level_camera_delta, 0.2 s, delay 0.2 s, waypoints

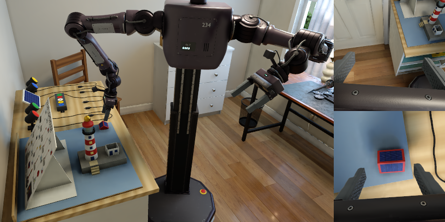R -311 783 1293, -26 96 -8, -31 0 95, 78. L 270 394 780, -75 63 -17, -18 4 98, 110. Base. Camera 879, 3 50 87, 100 -5 0

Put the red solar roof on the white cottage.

R500503503500500500500 L501500499500500500500 B500500500
